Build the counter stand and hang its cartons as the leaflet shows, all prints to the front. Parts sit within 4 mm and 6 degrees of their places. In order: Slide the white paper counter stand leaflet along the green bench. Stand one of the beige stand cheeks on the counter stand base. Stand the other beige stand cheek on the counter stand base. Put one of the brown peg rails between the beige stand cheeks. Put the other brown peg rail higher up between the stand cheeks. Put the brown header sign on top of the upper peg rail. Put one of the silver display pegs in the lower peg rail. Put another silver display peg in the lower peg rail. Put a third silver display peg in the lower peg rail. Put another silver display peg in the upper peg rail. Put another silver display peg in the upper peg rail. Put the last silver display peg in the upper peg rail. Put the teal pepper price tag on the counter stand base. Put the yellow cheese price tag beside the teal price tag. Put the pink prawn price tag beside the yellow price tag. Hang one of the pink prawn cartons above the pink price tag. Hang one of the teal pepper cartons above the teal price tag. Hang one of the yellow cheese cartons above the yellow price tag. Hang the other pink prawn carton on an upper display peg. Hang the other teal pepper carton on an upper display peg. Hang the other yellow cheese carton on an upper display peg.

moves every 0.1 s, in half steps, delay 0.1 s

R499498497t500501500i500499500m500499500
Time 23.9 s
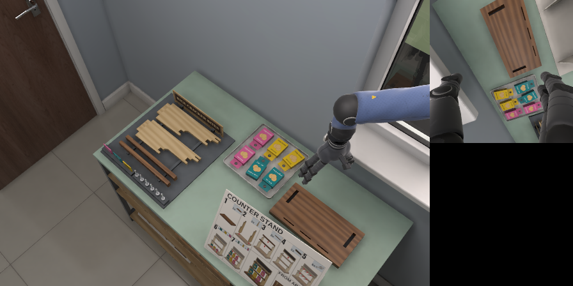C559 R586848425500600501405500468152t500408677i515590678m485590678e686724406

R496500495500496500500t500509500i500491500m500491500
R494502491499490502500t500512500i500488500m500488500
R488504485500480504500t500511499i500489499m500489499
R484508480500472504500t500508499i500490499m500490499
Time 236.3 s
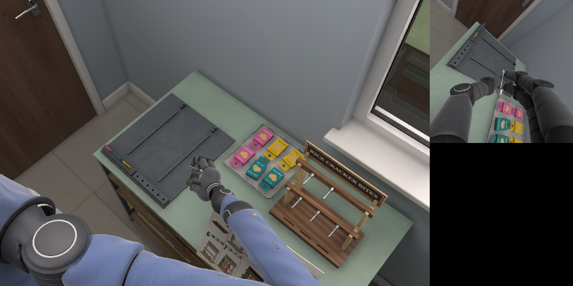C559 R473838421464558573538437568004t500488676i515514677m485515678e544736275

R595450464487484465500
R597456463487482465500
R600460463486482468500
R600464463485480469500
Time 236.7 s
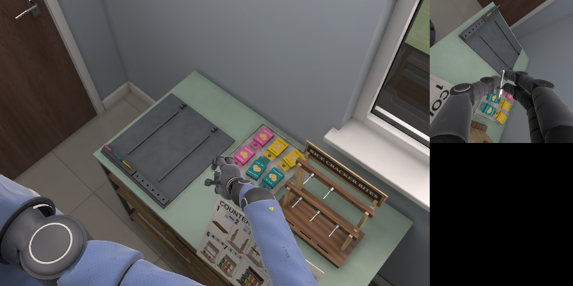C559 R494829413472571565514437576004t500488676i515514677m485515678e540728260

R601470462485478469500
R603476464484476472500
R603482461483476473500
R603488461483476473500
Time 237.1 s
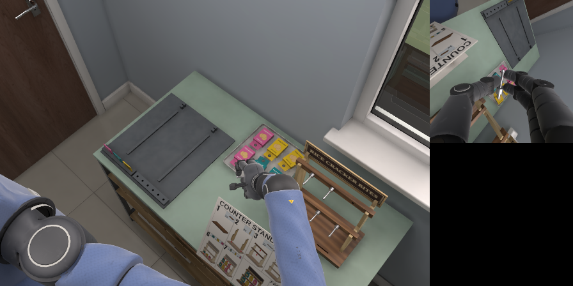C559 R515823404478582553489444582004t500488676i515514677m485515678e537725254

R603494461481474474500
R604496463482474476500
R606498461481474477500
R605500460481474477500
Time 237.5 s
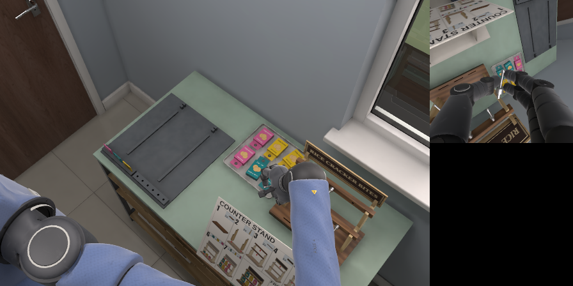C559 R537823395485591539465458584004t500488676i515514677m485515678e538724256

R603502461479472478500e515480536
R603504461479472478500e514478542
R604502463480472480500e515484544
R603508461479472481500e516492548
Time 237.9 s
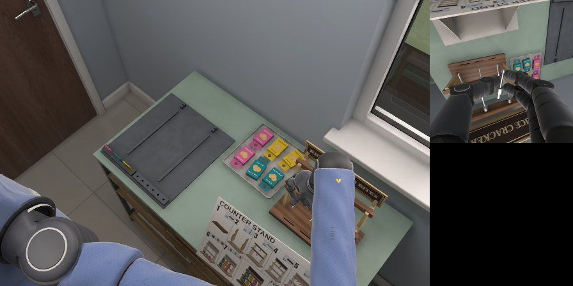C559 R559824386492597525443475578004t500488676i515514677m485515678e540721262

R603510461478472484500e516484552
R600514463478472484500e517488560
R595516467478474484500e516492555
R576528478483480488500e514496556
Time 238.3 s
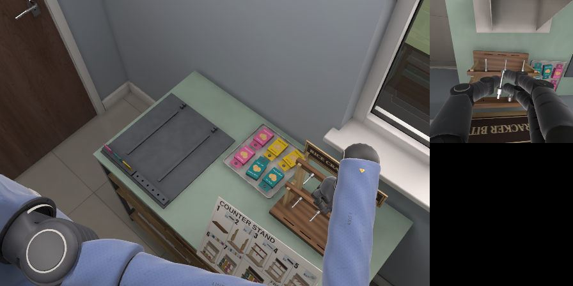C559 R581827378498600510426492567004t500488676i515514677m485515678e543719270

R557538493488486491500
R535538504494492495500
R519532509
R506518505
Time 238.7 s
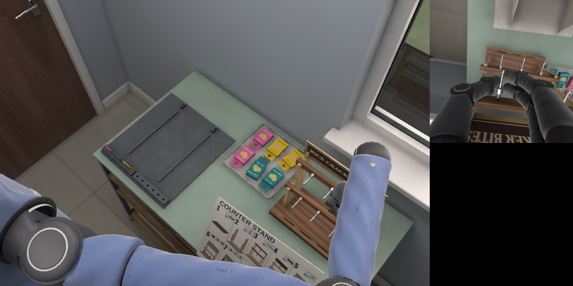C559 R592835376501600502420500560004t500488676i515514677m485515678e546718280

hold
R496496498500500497500
hold
R497496500
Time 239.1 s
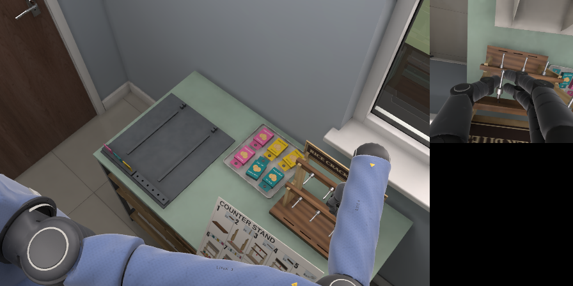C559 R593837377502600502420501560004t500488676i515514677m485515678e546719281

hold
hold
hold
hold
hold
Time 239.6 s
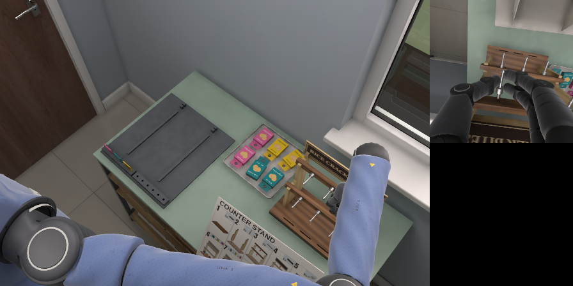C559 R593837377503600502420501560004t500488676i515514677m485515678e546719282

R496492501
R498488504498502501500
R500488507497502502500
R502492509
R503496508
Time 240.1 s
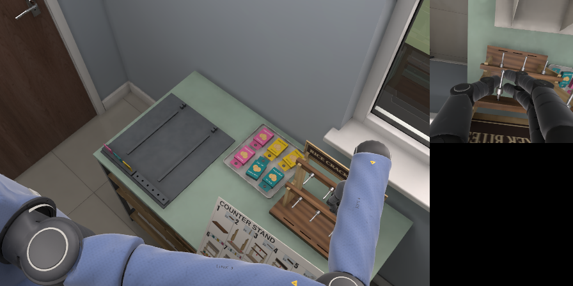C559 R593836377502600501421501561004t500488676i515514677m485515678e547718283

R505496506
R505496506
R503496508
R503496508
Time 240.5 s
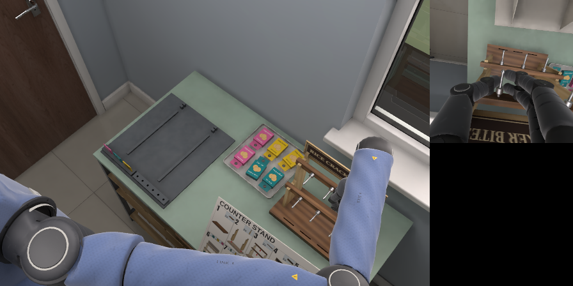C559 R595836379501600501421501561004t500488676i515514677m485515678e547718286

R506494508
R505494506
R500496503
hold
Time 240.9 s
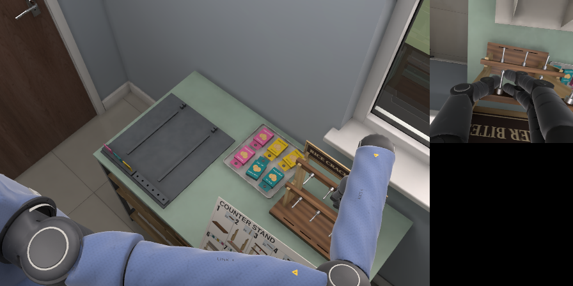C559 R596836381501600501421501561004t500488676i515514677m485515678e547718288

hold
hold
Rt500503499i500498500m500496499
Rt500499500i500499500m500499500
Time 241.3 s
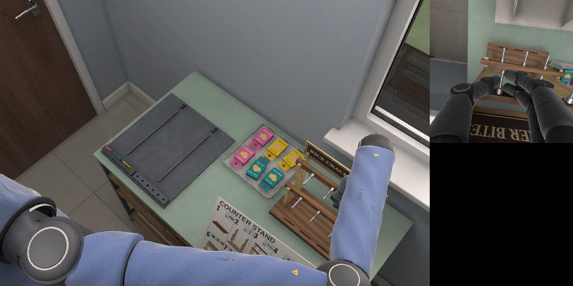C559 R596836381501600501421501561004t500488676i515514677m485515678e547718288

Rt500499500i500501500m500502500
Rt500498500i500503500m500503500
Rt500497500i500504500m500504500
Rt500493500i500506500m500505500
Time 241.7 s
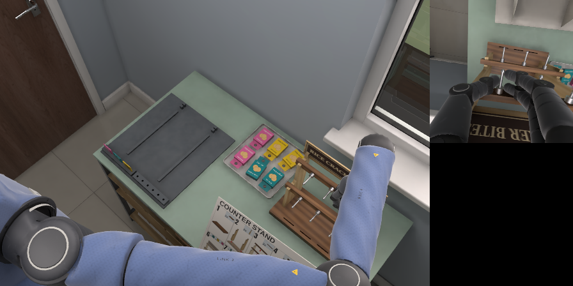C559 R596836381501600501421501561008t500485677i515516678m485517678e547718288

Ri500503500m500502500
Rm500501500
hold
hold
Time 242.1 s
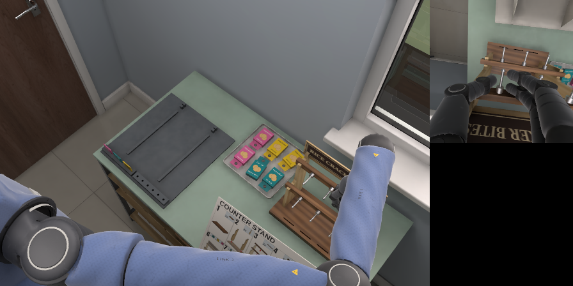C559 R596836381501600501421501561019t500479677i515520678m485520678e547718288

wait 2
R492476496t500503499m500499500
R484456489t500505498i500497499m500497499
R468440477500498500500t500502500i500499500m500499500
R447438472501496502500t500503499i500498499m500497499
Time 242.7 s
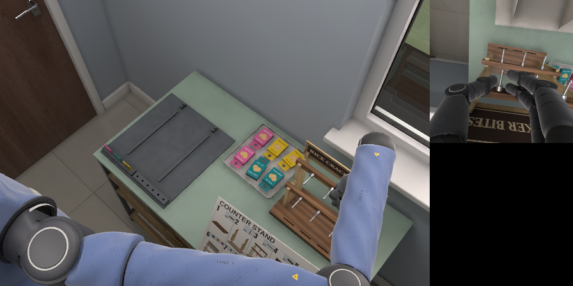C559 R595830379502600501421501561014t500482676i515519677m485519678e547717286

R424462492501490502500t500498501i500500501m500500501e493496468
R404494519501484502500e498498491
R398516541501482502500e504500515
R397524546502480503500e504504519
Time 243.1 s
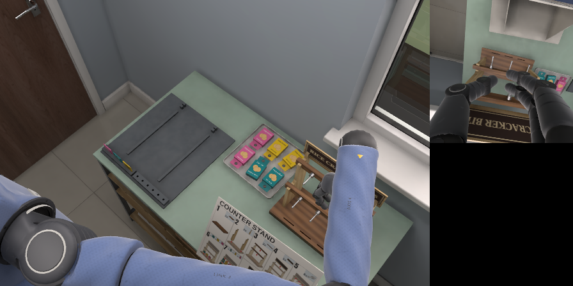C559 R578825380502600503416500554015t500481676i515519678m485519678e545716278

R398526543502480503500e505506524
R398524541504480502500e505508524
R400522539504480502500e506506528
R398524541505480504500e505506531
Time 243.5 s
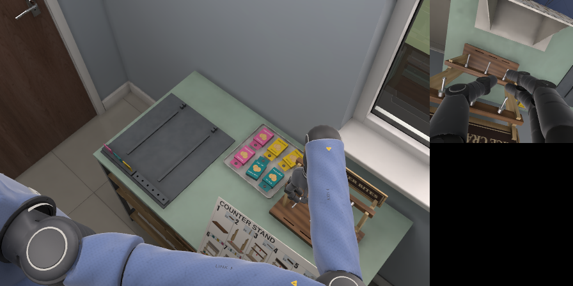C559 R558831390501600504409499541016t500480677i515519678m485519679e546717282

R399524542504480502500e506508538
R401522544504480502500e507510542
R399522545504480502500e507506547
R398524543504480502500e506506552
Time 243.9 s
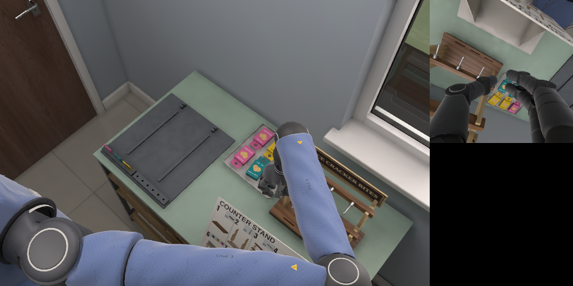C559 R538836399499600507404497528016t500480677i515519678m485519679e548718291

R399524542504480502500e507506552
R400524539504480502500
R401524541506480501500
R399524542506480501500
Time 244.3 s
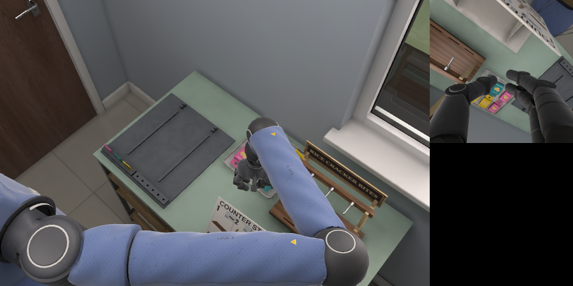C559 R517842409498600509401497513016t500480677i515519678m485519679e549718304

R401522544506480501500e498512574
R399524542506480501500e496512578
R402522543506480501500e494516576
R401522541504480499500e492522580
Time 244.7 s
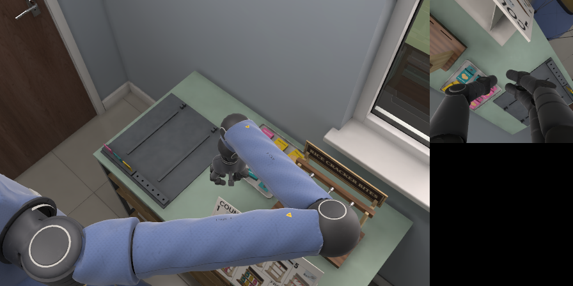C559 R496848419497599511400497499016t500480677i515519678m485519679e549721321

R401524541504482499500e489526583
R399526542506482501500e485524584
R399522542506480501500
R401522541504480499500
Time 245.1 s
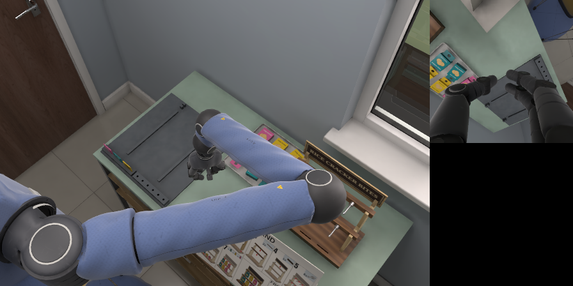C559 R476853428495599514401498485016t500480677i515519678m485519679e546725341

R401524541504480499500
R401524544504480499500e468530588
R399524542506480498500e462528590
R399522542506480498500e460528587
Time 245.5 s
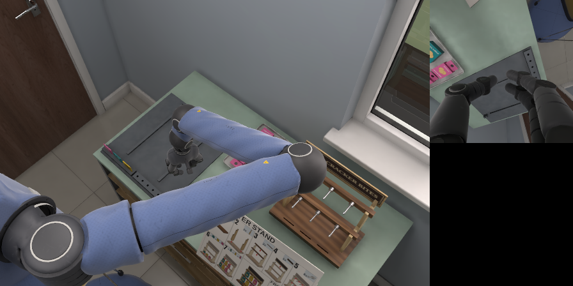C559 R456859438494599516405499470016t500480677i515519678m485519679e540731362

R401524541506480498500e456530585
R402522543506482498500e453526585
R401526541506482498500e446534582
R399522542504480499500e444532579
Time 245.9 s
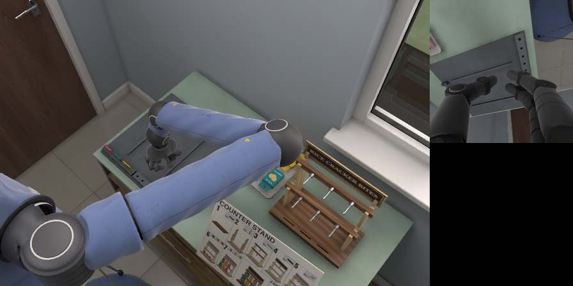C559 R435865447493598518410502457016t500480677i515519678m485519679e529736383

R402522543506480498500e440528577
R401524541506480498500
R402524543506482498500
R401524544506482498500
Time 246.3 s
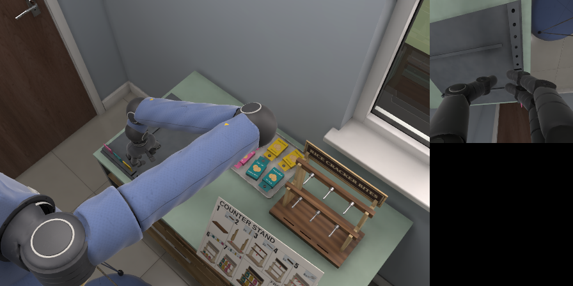C559 R415870457492598520417505445016t500480677i515519678m485519679e515743401

R401524541506480498500e426530565
R401524541506480498500e426524562
R405528540506482498500e424528556
R413532537506484498500e430532547
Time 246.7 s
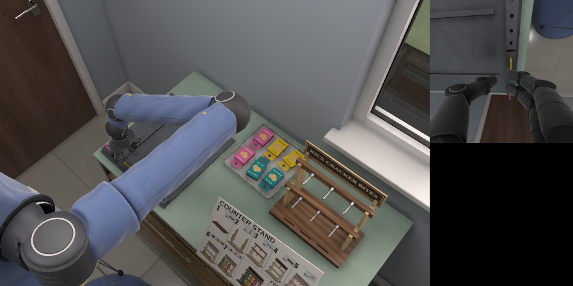C559 R394876466491597522425508434016t500480677i515519678m485519679e499749416

R436544528504488499500e447538529
R459552515504492499500
R479552505503496500500
R494540502
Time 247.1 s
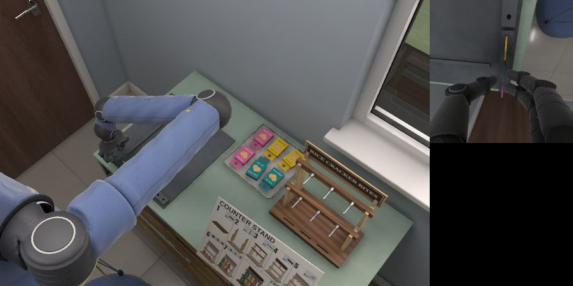C559 R382886472490597524431510428016t500480677i515519678m485519679e486756424

R499524498
hold
hold
hold
R496508501
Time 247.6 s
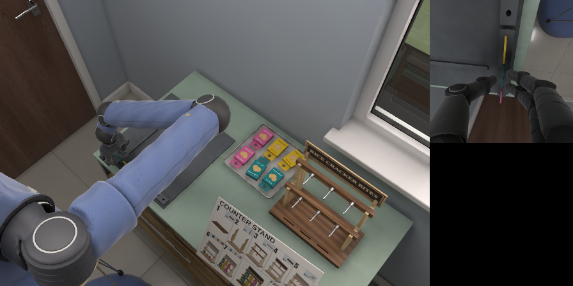C559 R382890472490596524431510428016t500480677i515519678m485519679e485761423

R495520504
R494526502
R494524502
hold
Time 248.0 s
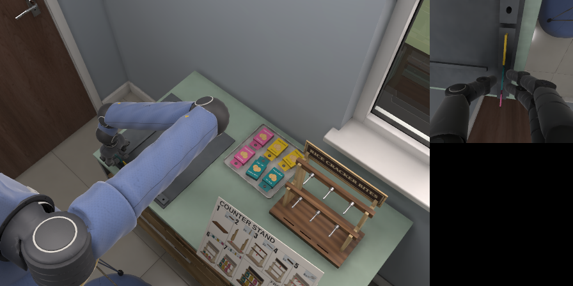C559 R382894473490597524431510428016t500480677i515519678m485519679e484763423

R497502500
hold
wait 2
Rt500504500i500495500m500495500
Rt500505500m500494500
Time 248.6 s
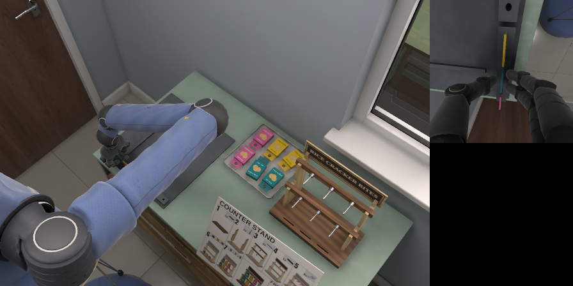C559 R382896473490596524431511428016t500480677i515519678m485519679e484765423

Rt500505500i500494500m500494500
Rt500505500i500494500m500494500
Rt500505500i500494500m500494500
Rt500505500i500494500m500495500
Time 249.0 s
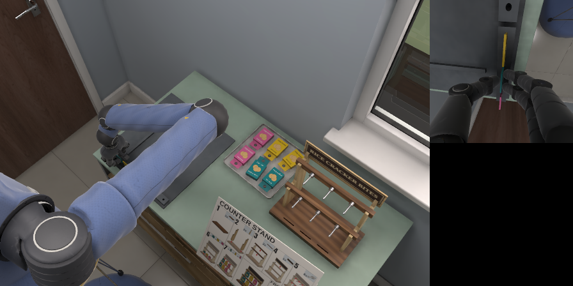C559 R382896473490596524431510428003t500486677i515512678m485512679e484765423

Rt500502499i500498499m500497499
Rt500504498i500497498m500496498
hold
Rt500504498m500497498
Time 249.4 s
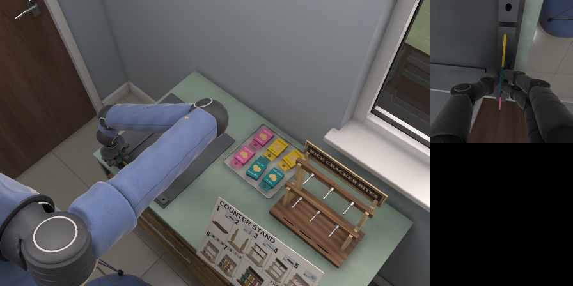C559 R382896473489596524431510428000t500487677i515511679m485510679e484765423

hold
hold
hold
R497484500
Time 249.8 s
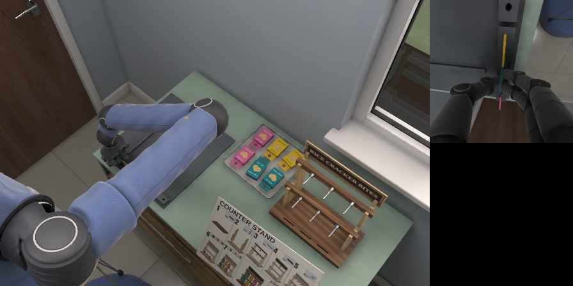C559 R382896473489596524431510428000t500488677i515511679m485510678e484765423

R497466500e504476505
R497448500e508464507
R502440499e514458505
R528442491
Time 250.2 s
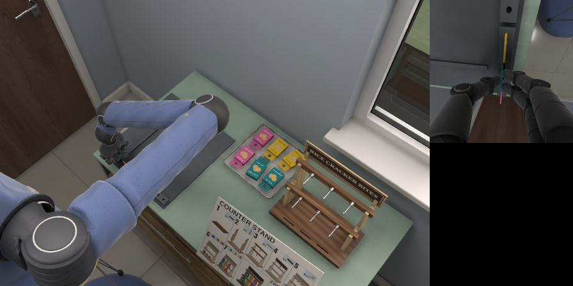C559 R382890473489596524431511428000t500488676i515511678m485510678e485760424

R558446484
R583462474500500500500
R595476467501500502500e587472436
R600484463e586474428
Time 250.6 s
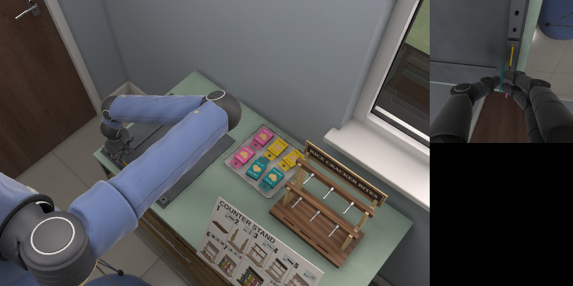C559 R393879470490596525431511428000t500488676i515511678m485510678e496752418

R598482465e586474424
R597482466500500500500e585478417
R598484465e579478414
R598482465503500500500e577474408
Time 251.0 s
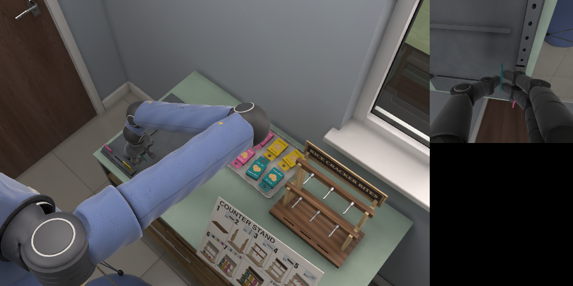C559 R414876462489596526431511428000t500488676i515511678m485510678e514746402

R598482465e574472405
R600484463e569476402
R599482466e567476398
R598482465501500502500e560472396
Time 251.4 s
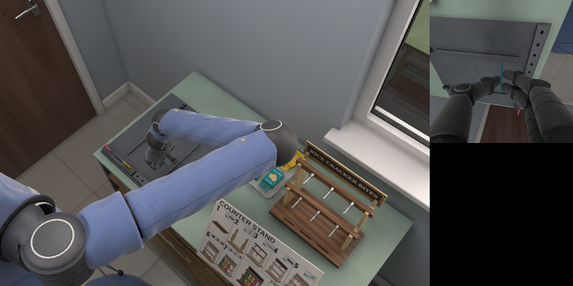C559 R435873454489596527431512429000t500488676i515511678m485510678e529741383

R597482463
R598482465
R598482465
R597482463500500500500e539480394
